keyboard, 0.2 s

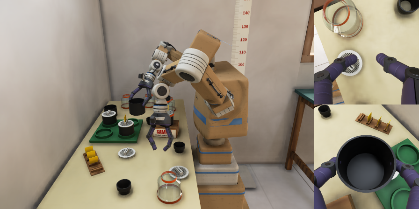R -127 448 1157, -44 68 -58, -79 0 61, 80, tips 0 -50 146, 0 47 147. L -10 525 823, -5 94 -34, -94 7 34, 30, tips 0 23 146, 0 -23 146. Base. Camera 1431, -2 37 93, 100 4 0

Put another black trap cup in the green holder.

R> a18 f3 w45 e4 x15 L> d21 f28 s9 k4 q11 l1
